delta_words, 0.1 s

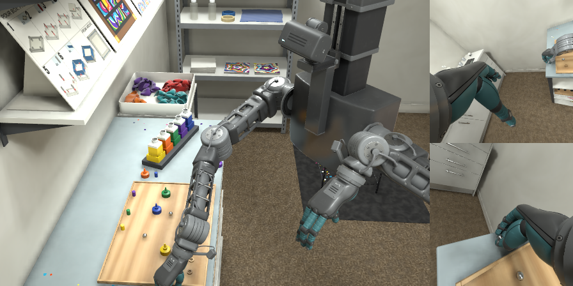R -133 1088 846, -1 100 0, -75 0 -66, 9, tips 15 34 125, 24 57 126, 6 58 126, -10 40 65. L 244 725 754, -1 100 0, 81 1 58, 96, tips 15 12 123, 21 -106 124, 4 -106 125, -13 -107 122. Base. Camera 1103, 0 54 84, 100 0 0

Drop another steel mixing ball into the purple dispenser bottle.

R down 2 away 1 tipaway 0 close 9t501511497i499497498m500494498r500500498 L right 0 B500500500
